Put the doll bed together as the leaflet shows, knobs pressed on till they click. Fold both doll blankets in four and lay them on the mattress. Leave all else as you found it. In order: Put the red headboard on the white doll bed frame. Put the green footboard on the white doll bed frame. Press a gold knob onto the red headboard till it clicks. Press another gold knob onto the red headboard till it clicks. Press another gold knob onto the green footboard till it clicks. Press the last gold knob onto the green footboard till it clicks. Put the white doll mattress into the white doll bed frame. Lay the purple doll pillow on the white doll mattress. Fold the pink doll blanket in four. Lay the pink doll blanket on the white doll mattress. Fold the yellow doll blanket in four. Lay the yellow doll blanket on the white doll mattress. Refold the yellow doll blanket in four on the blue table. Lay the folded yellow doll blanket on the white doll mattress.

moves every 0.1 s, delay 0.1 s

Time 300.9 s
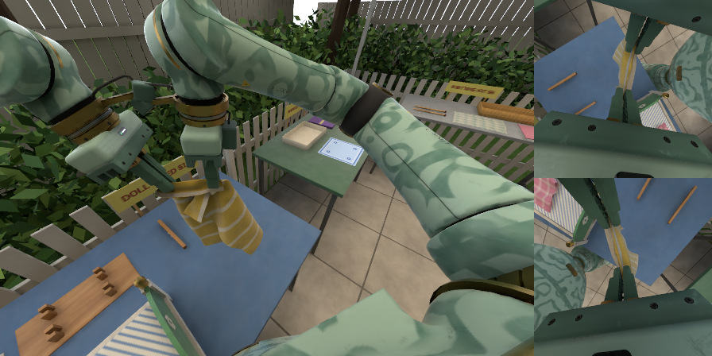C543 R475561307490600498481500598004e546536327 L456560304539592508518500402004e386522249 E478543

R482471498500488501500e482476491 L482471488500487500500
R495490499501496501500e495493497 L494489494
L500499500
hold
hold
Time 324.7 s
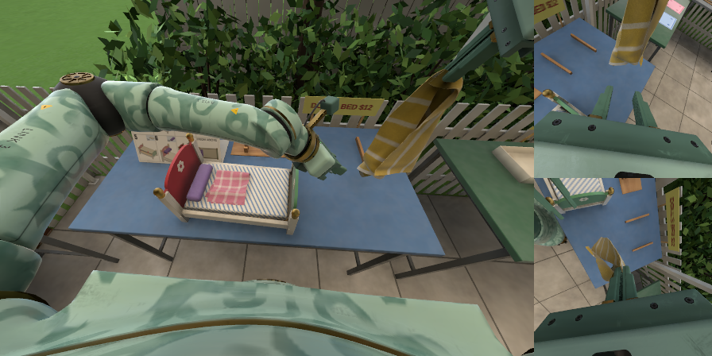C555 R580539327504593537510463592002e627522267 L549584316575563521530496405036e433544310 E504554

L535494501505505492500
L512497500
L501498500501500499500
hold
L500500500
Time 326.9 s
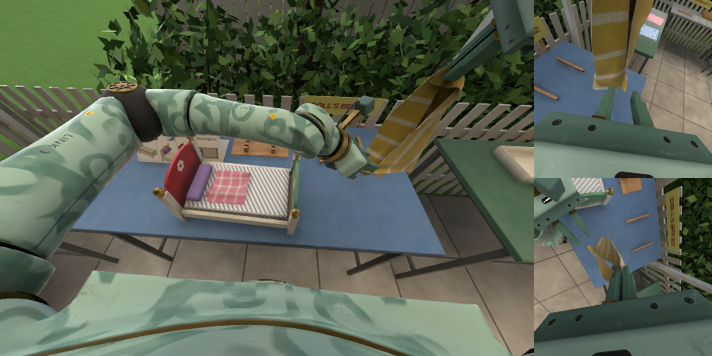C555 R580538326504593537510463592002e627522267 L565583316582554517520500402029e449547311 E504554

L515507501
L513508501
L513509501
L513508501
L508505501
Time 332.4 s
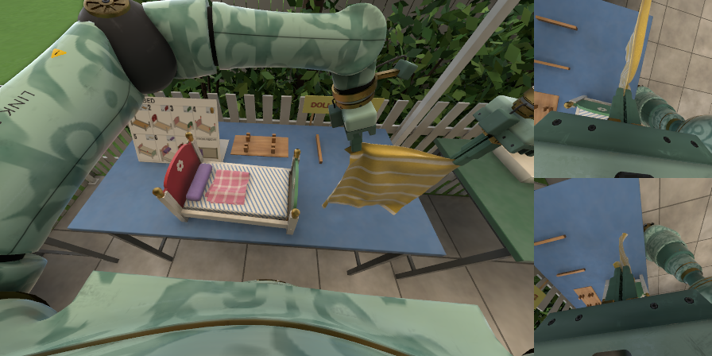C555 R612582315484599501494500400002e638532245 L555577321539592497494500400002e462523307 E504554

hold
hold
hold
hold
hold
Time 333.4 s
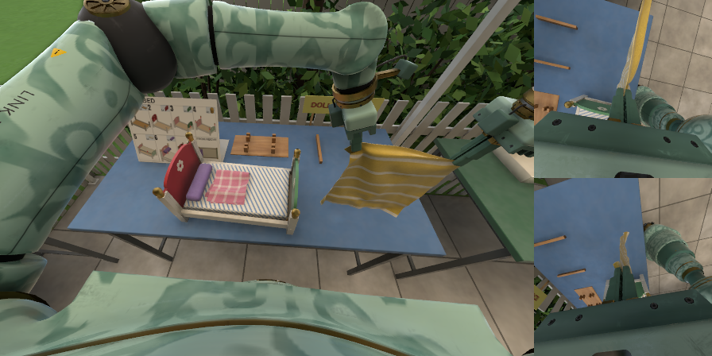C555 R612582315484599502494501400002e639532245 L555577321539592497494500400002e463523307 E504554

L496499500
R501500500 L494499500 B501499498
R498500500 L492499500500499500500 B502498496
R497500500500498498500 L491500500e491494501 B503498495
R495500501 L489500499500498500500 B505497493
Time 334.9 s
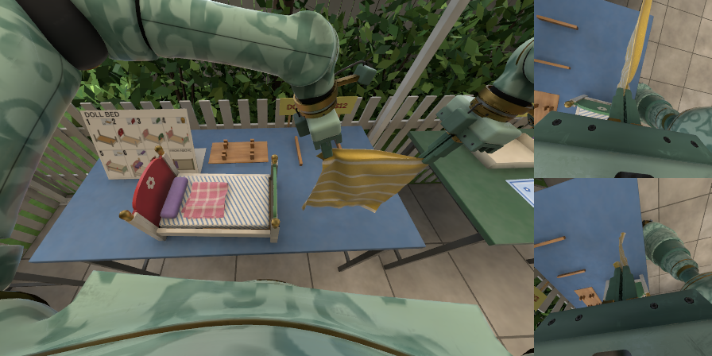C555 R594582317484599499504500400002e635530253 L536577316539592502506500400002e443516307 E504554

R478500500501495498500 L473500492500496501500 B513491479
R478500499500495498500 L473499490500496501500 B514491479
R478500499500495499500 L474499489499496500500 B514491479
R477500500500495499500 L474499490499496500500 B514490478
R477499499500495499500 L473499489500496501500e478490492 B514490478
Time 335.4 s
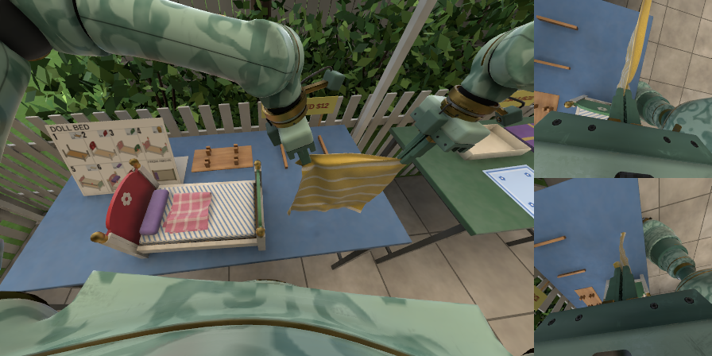C555 R582582316484599498512500401002e633529259 L524577312539592505512500401002e431513306 E504554

R478499497501495499500 L474500488500496501500e478489491 B513491479
R479500497501495499500 L475499488500496501500 B513491479
R478500497500495498500 L475499487500496500500 B513491479
R479500498500495498500 L477500488499496500500 B513492480
R480500497501495499500 L477500488499496501500 B513492481
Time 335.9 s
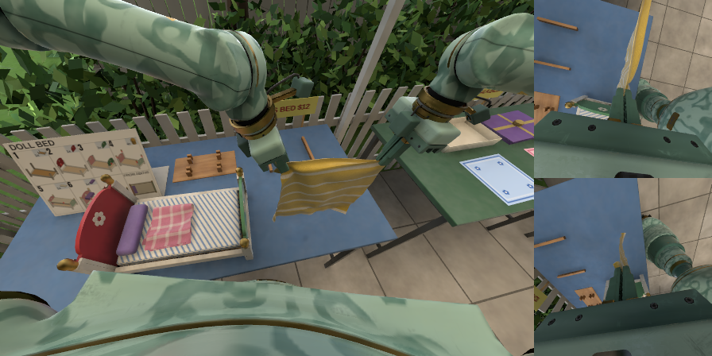C555 R569582315484599497519500402002e629527266 L512577306538592508520501402002e420509302 E504554

R481499497501495499500 L478499488500496501500 B512492482
R483499497501496499500 L480499488500496500500 B511492483
R484499496500496499500 L482499488500497500500 B510493484
R485500497500496499500 L483499489499497500500 B509494485
R487500498501497499500 L483500490499497501500 B509494486
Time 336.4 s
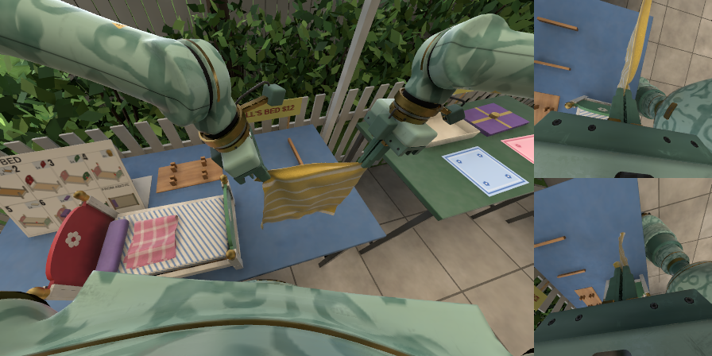C555 R558582313484599496526500404002e624525272 L502577301538592511527500404002e411507297 E504554

R488499497501497499500 L485500490500498501500 B508495488
R491499497501497499500 L489499491500498500500 B507496490
R492500497501497498500 L490499492 B506496491
R494500498 L491499493500499500500 B504497493
R496500499500498499500 L493499495 B503498495
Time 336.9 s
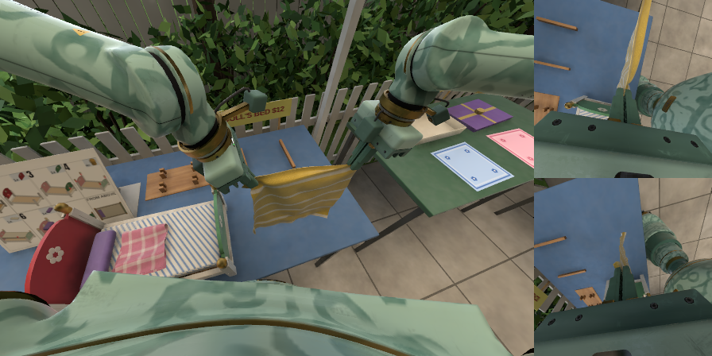C555 R551582312485599495531500405002e621524276 L495577296537592512531500405002e405506293 E504554

R498499499 L494499496499499500500 B502498496
L496500497
hold
hold
R501500500
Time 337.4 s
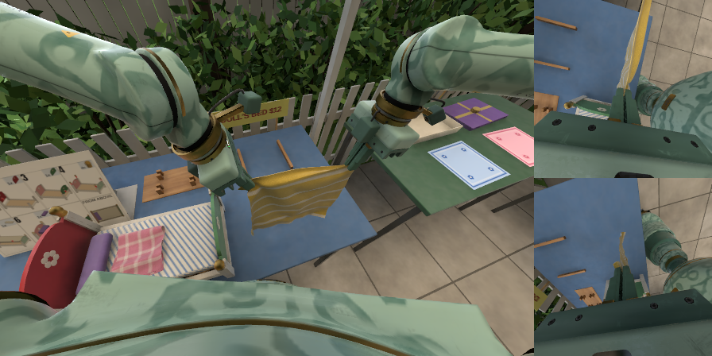C555 R550582311484599495531500405002e620524277 L494577295537592512532500405002e404507293 E504554

hold
hold
R500500499500500500500 L500500499
hold
R501499500
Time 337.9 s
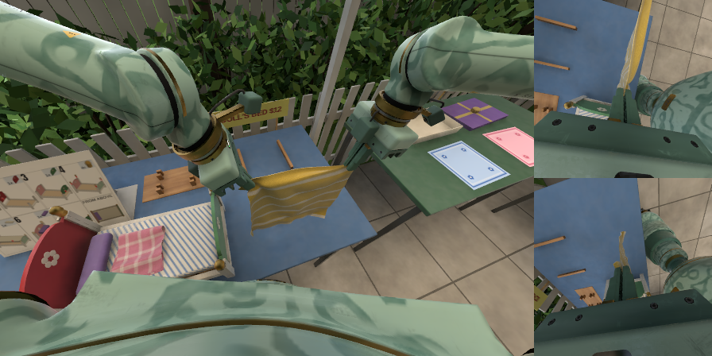C555 R549582311484599495531500405002e620524277 L494577295537592512532499405002e404507293 E504554

L499499499
hold
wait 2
R500503517 L498503515499500504500
R498507535 L496506532498500507500
R497509543 L495508540497500509500
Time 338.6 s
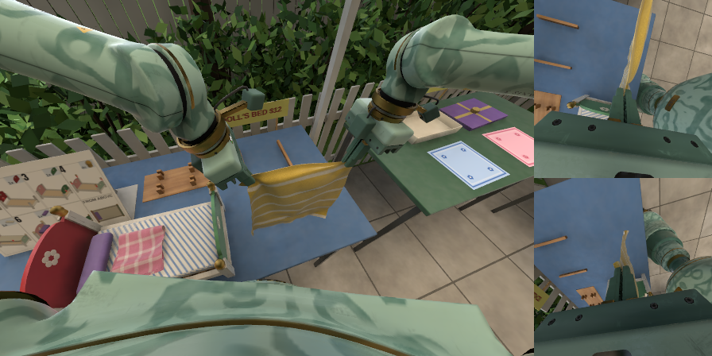C555 R549583316484598494531500405002e619524279 L494578300533594511532500405002e405507294 E504554

R497508543 L495508540497500509500
R497507541 L496507538497500509500
R497507540 L496507537497500509500
R496507541 L496508538498500509500
R496507542 L496508539498500510500
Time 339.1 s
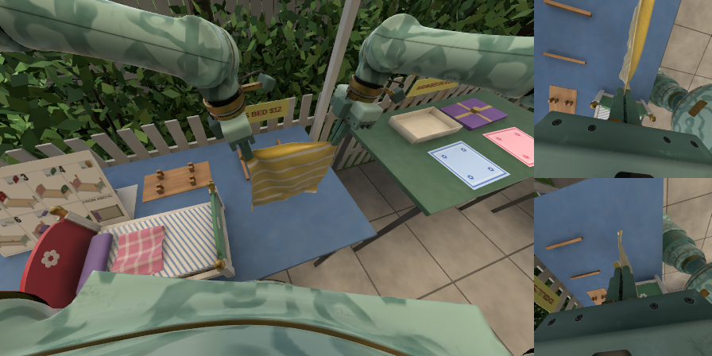C555 R547587336484598494531499405002e607528289 L492582319519598505532499405002e413510299 E504554

R496507542501498500500 L495507540498500510500
R496508541 L496508538498499509500
R497509536 L497509533498499509500
R498511528 L497512526498500509500
R500514515 L500515514
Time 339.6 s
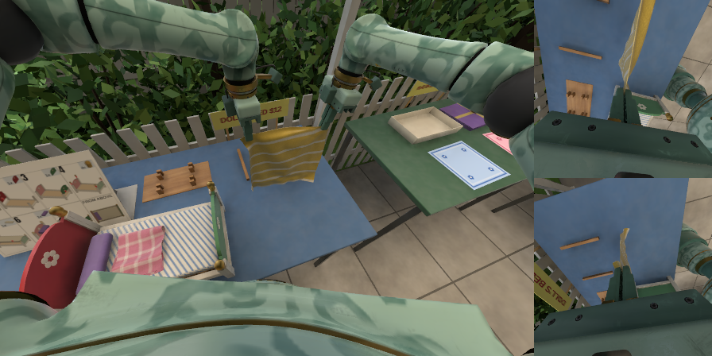C555 R545592358484598493532499405002e589534299 L490586340502600500533499405002e427514305 E504554

R502516503 L502517502
R504519493 L503519492
R505521487 L504521487
R505521484 L505522485e504505502
R506520483 L506522483e504505502
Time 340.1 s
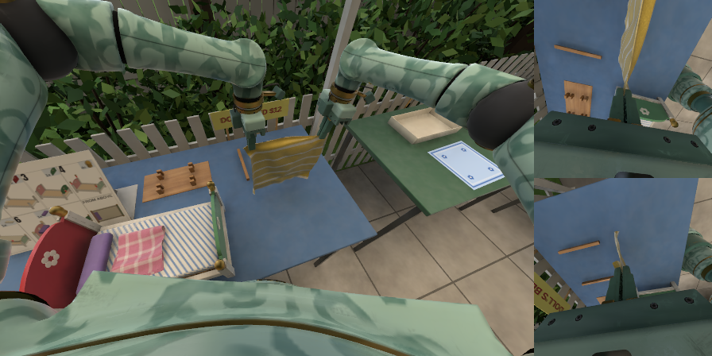C555 R546603359484599495532500405002e588540299 L491597340498600499532500405002e431519308 E504554

R507521479 L506521478500500501500
R508521475 L507520474
R509520472 L509520472
R510519471500500500500 L510519471
R510519471 L509519471
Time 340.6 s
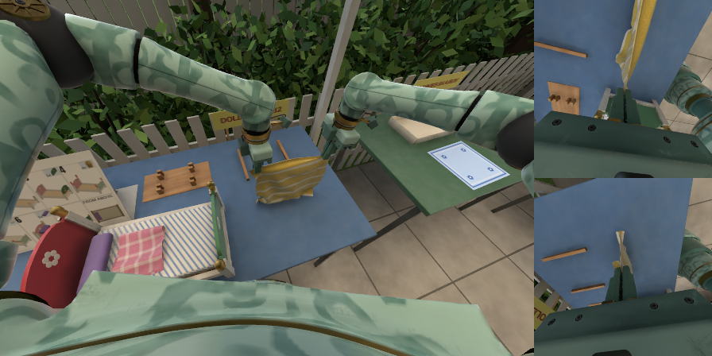C555 R550615346484599495532500405002e600544294 L496609328497600499533500405002e434523309 E504554

R509520471 L509519471
R509519471 L509519471
R510518472 L509519471
R510517473 L509517472
R509516475 L509515473
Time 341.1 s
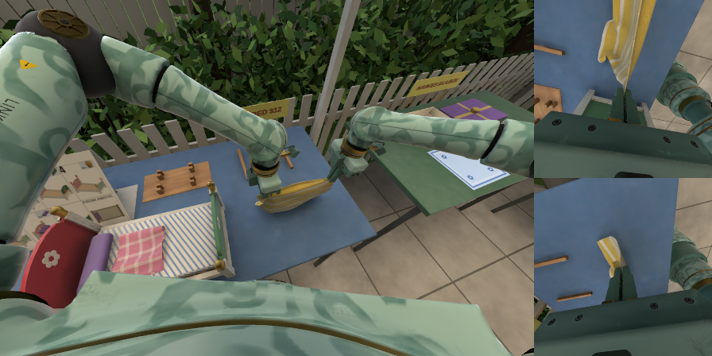C555 R556625331484599495532500405002e612548286 L501620312497600499533500405002e440526310 E504554

R508515475 L508514474
R508514476 L508514474
R508514476 L508514474
R508514475 L508514474
R508515475 L508514474
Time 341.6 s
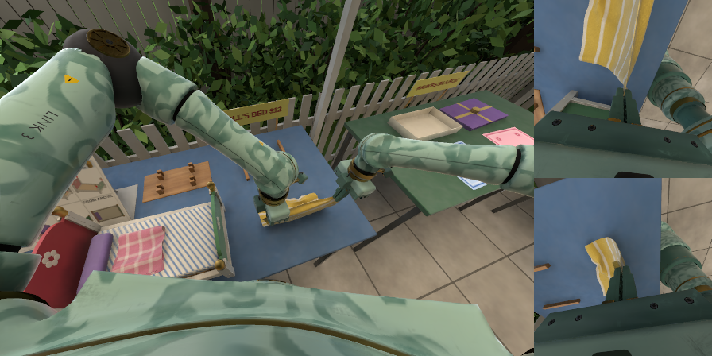C555 R560633317484599495532500405002e619552278 L506628298497600499533500405002e449531311 E504554

R508515476 L508514474
R508514476 L508514474
R507512478 L508513476
R505508486 L505508485
R502503495 L501502494
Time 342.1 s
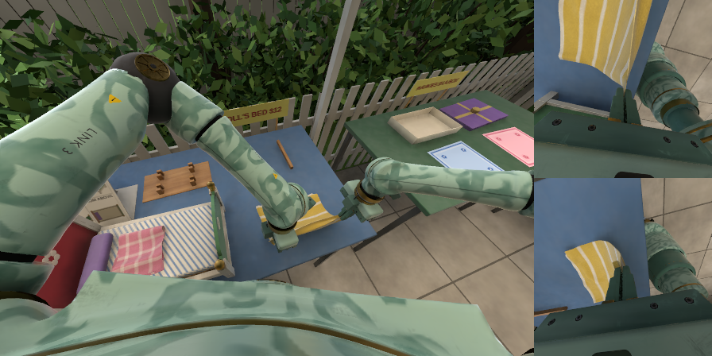C555 R564641305484599495532500405002e625555270 L510636285497600499533500405002e459536310 E504554

L499500499
R500500500
hold
hold
hold
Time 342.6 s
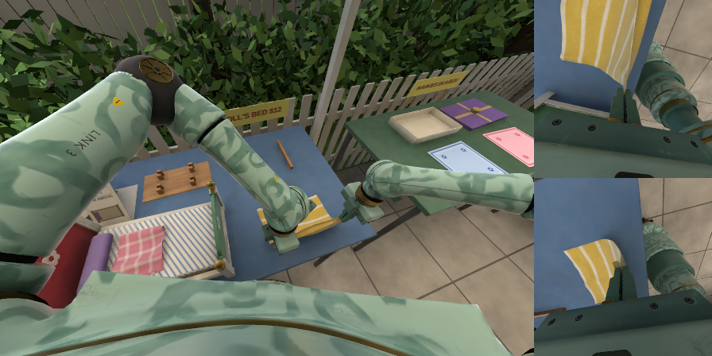C555 R565641305484598494532500405002e626555269 L510636284497600499533500405002e460537309 E504554

R497506509 L495507515
R494512519 L491515529
R492515524 L488518535
R492515523 L488518536
R493514522 L490517535e479518502
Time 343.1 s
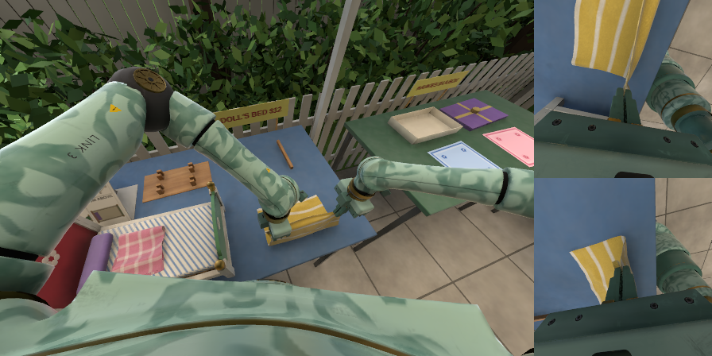C555 R562646311484598494532500405002e621558274 L507641294497600498532499405002e454541310 E504554

R494514521 L490517534e481523500
R494515521 L489519533
R493516521 L489521532
R494519519 L491524526
R495521518 L493526521e496526495
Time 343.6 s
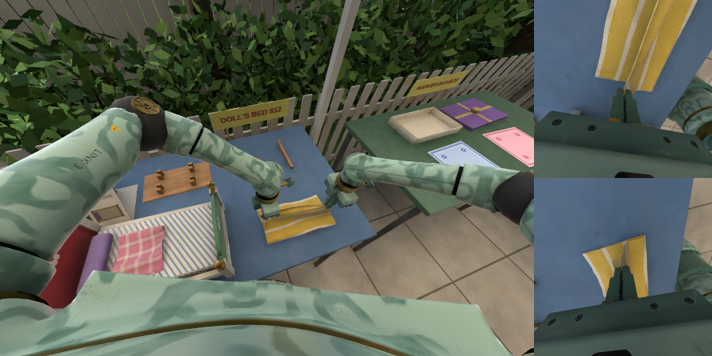C555 R558656324484598494533500405002e611565281 L501653314497600498533499405002e446552310 E504554

R495522517 L494528518e496531493
R495522515 L494528516e499529492
R496518511 L495522511
R498514507 L497515507
R499511505 L498512505
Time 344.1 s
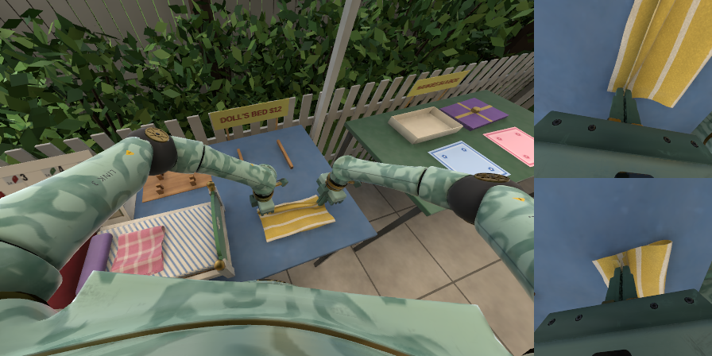C555 R555666332484598494532500405002e600573285 L498666322497600498533499405002e445566306 E504554

R499510504 L499511505
R500506503 L499507503
R500502501
hold
hold
R500501502500500500518 L499501502500500500518
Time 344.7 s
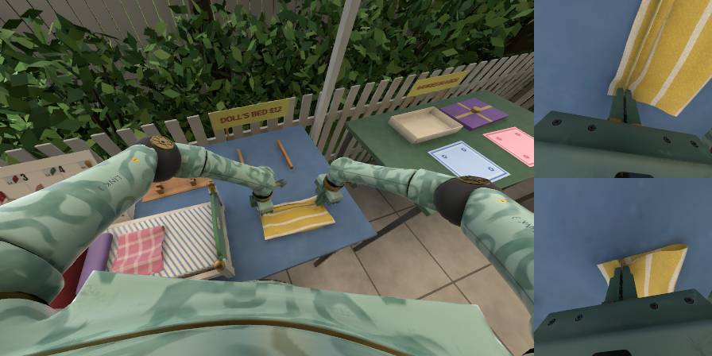C555 R555670334484599495532500405002e595576286 L498670324497600499533500405002e446569305 E504554

R498501506500500500523 L498502505500500500523
R494500515 L497501509
R491499524500500500504 L496499513500500500505
R490498528 L495498515
R490496527 L496495514
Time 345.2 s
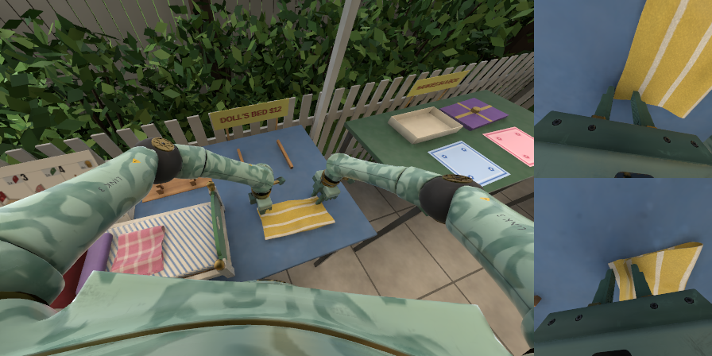C555 R554670339484598494532500405029e588577288 L497670327497600499533500405030e446570304 E504554

R494487517 L497486508
R497478506 L499477503
R499474500e521481504 L501474500
R499475495501498499504 L502476498500502500504
R495482487502488498500 L503484497498513497500
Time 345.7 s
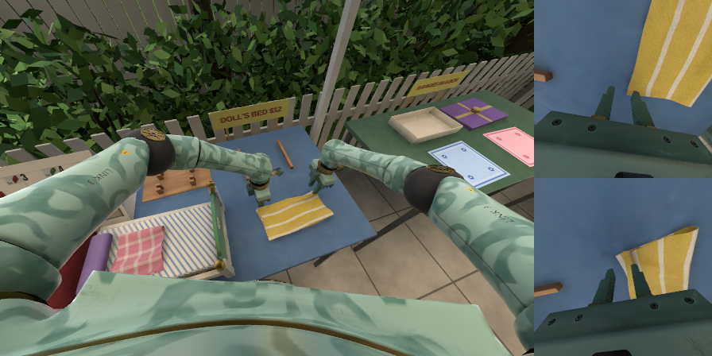C555 R550664348484599495532500405029e583573292 L495663332497600499533500405030e443565307 E504554

R491489479504478498504 L504492496497524495503e492497501
R488494474505472497500 L505497494496529494500e494502499
R488496472505470497504 L507499494496530493504e495506498
R487497470505470497500 L507500494496531493500
R486498469505470497504 L506500494496531493503
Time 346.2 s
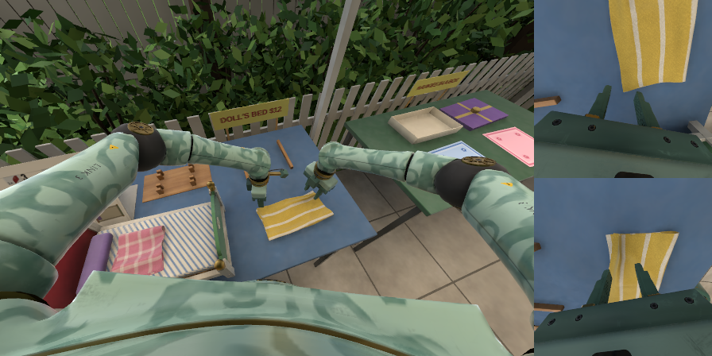C555 R545657337490599498567505426041e594568291 L498658330505600493491494401041e440564307 E504554

R485497469505470497500 L506500493496530493500
R486497470505470497504 L506500493497530493504
R486497470505470497500 L506500493497530493500
R485498470506470496503 L507500492496531493503
R485498471506470496500 L506500493496531493500
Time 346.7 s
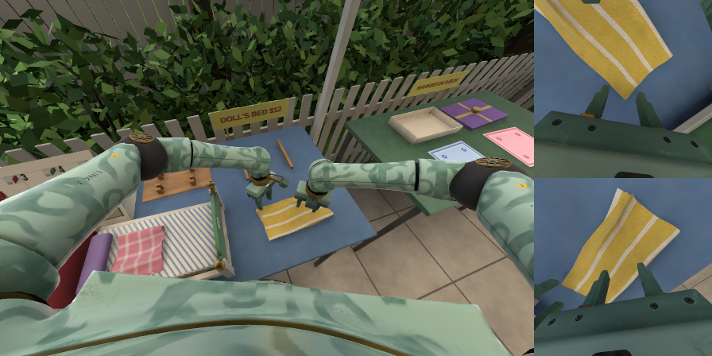C555 R538655320495600505597506475049e598567289 L501658326511598482437493423048e440569305 E504554

R482498472505471497500 L504500494496530493504
R472501476504476498500 L504499495497529493500e512504498
R460504480503482498500 L504500495497527494500
R449507486501491499500 L502500497498518496500
R447508492500498500503 L500500498
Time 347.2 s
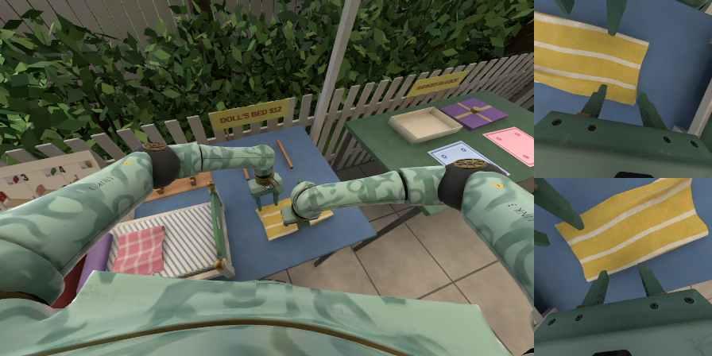C555 R527655307497599512598501521052e590570291 L504658324510595471407498464055e445573303 E504554

R465505496500500500500
R487501498e487500503
hold
hold
R500500500
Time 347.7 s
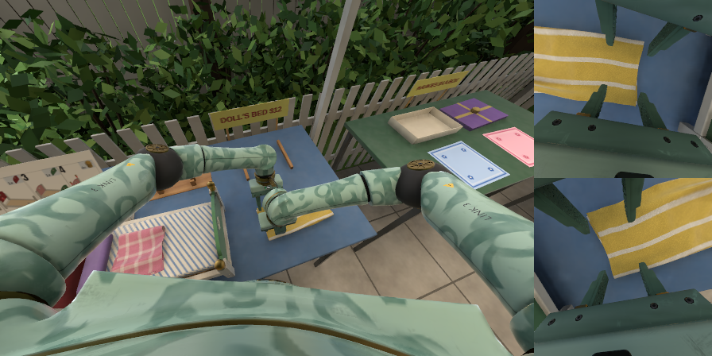C555 R509658304497599512597500526055e576573294 L504658323509595468403500474055e446573303 E504554

hold
hold
hold
R501513499500497500500 L500513499500498500500
R502527499500495500500 L499526498500496500500
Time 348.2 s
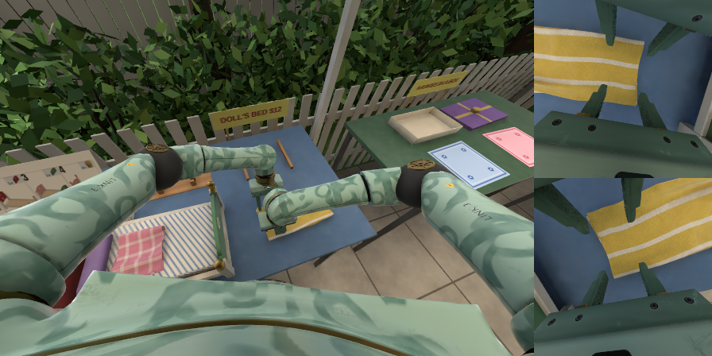C555 R509659304496599512597500526055e576574294 L504658323509595469404500474055e446574303 E504554

R502529499 L500528498500497500500
R502523499 L500523500
R501517500 L501517499
R500512500 L500512499
R500506500
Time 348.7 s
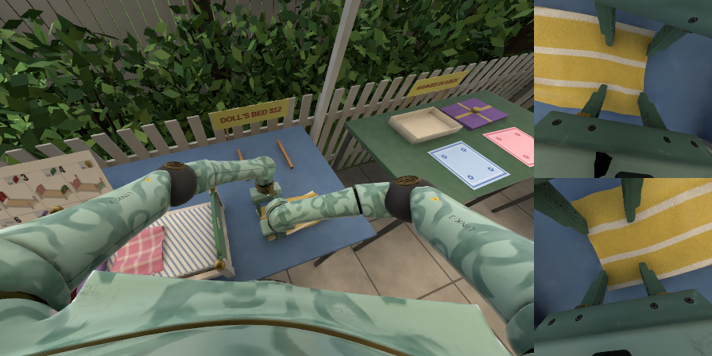C555 R510671304496599512596500530055e574581290 L504671322510594468405500470055e453581298 E504554

L499503500
hold
hold
R501504499500500499490 L500503500500500500490
R501504500500500499490 L500504500500500500490
R502504500500500499490 L500504500501500501490
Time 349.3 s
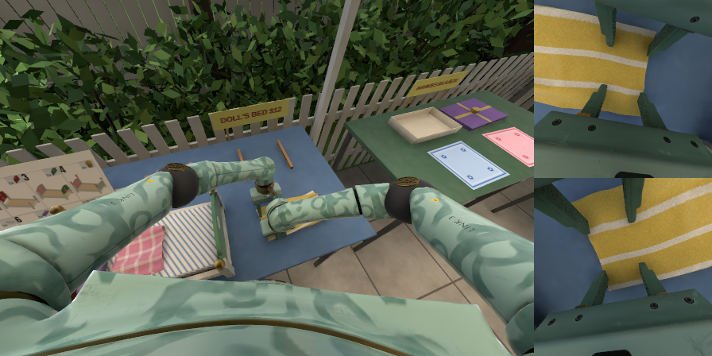C555 R510672304495599512595501530046e574582290 L504671323510594469405500470050e454582298 E504554

R503504500500500499490 L501504500501500501490
R504504501500500499490 L501504500500500500490
R504504501500500499490 L500504500500500500490
R504504501500500499490 L500504500500500500490
R504504501500500499490 L501504500500500500490
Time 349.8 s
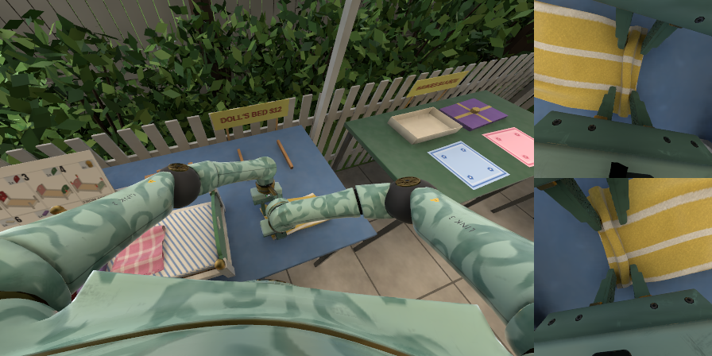C555 R510672304495599512595501530026e575581290 L505671323510595469405500470026e455582298 E504554

R504504500500500499491 L501504500500499500490
R504504500501500499492 L501504499500499500492
R503504500500500499495 L500503499500500500493
R503503500500500499495 L500503499500500500495
hold
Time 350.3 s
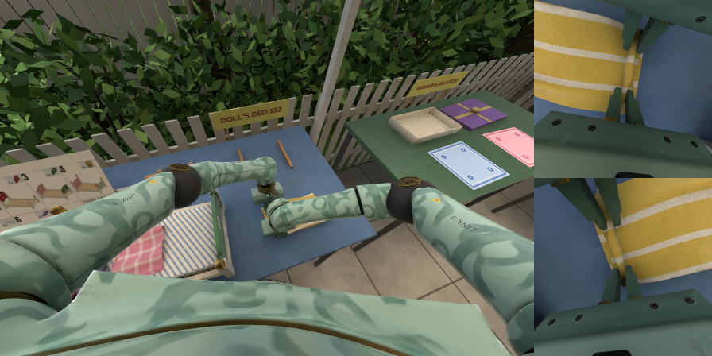C555 R511672304495599513595501530006e575581290 L506671323510595469405500470009e455582298 E504554

hold
hold
R502501499 L500501500
R502498499 L500498500
R502490499499500499490 L499490500
R501482499 L499481500
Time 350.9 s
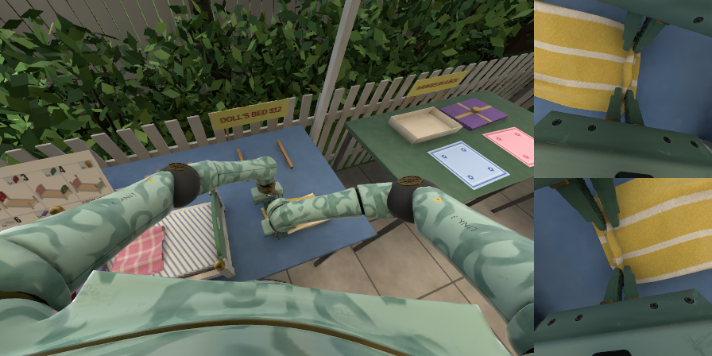C555 R511671304496599513595500530006e575581290 L506671323510595469405500469008e454581297 E504554

R500479499500500500500 L500478500e487485511
R500480499 L500480499
R500487500 L500487500
L500494500
L499498500
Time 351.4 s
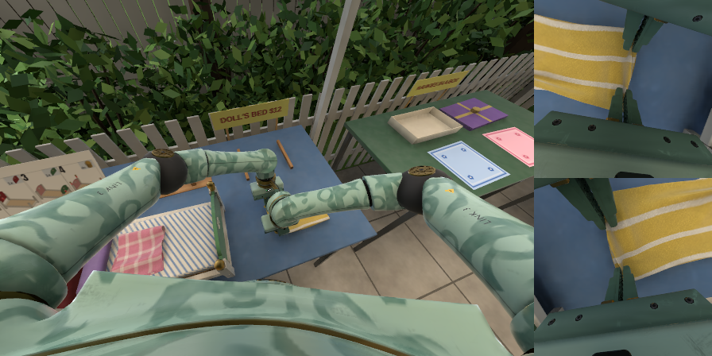C555 R511662304496599513595500530003e578576292 L505662323510595469405500470004e448576302 E504554

R500499500
hold
hold
hold
R508481502e510484506 L508481502
R516462504 L517462505
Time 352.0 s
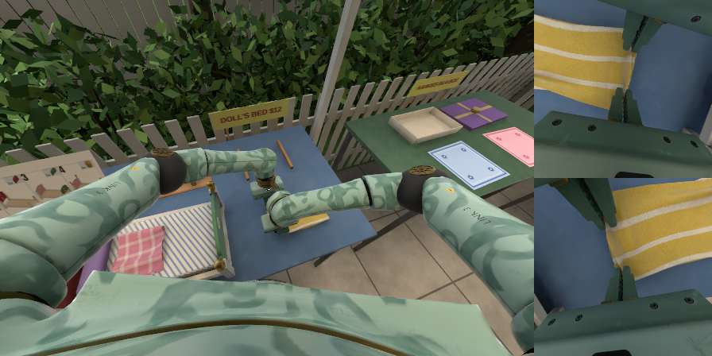C555 R511662304496599513595500530003e578576292 L505661323510595469405500470004e448575302 E504554

R520455505 L520454506
R521455505 L520454505
R520453505 L520453506
R520452506 L521451506
R521450506 L521449506e516470507
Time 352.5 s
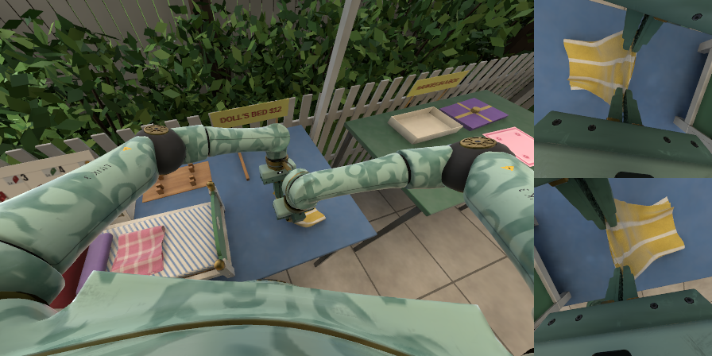C555 R521639307495599513595500530003e591559295 L515638326510595470405500470004e451563307 E504554

R521448505 L520449506e516468505
R517447504 L515448505500499500500
R512448503499496499500 L509448502500496500500
R506450502499487499500 L498450499500488500500
R502453501499479499500 L489453496499479500500
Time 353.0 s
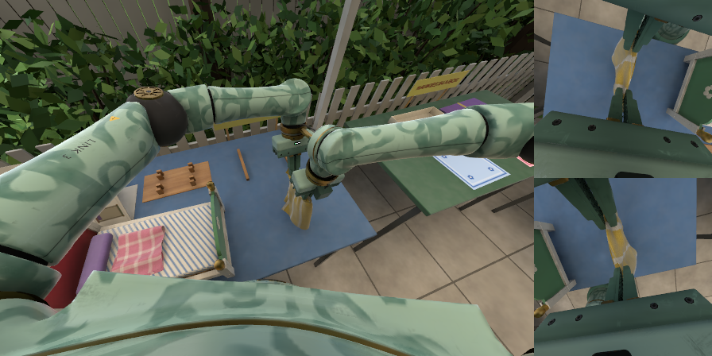C555 R530614310495599513595500531003e602539293 L524613329510595470405500468004e455547310 E504554

R498454500499475500500 L483454492499475500500e460463503
R494454500499474500500 L479454490499474500500
R492455500500475500500 L477455489499474500500
R488456499500475500500 L475455487499474500500
R483453498500475499500 L471453485500475500500
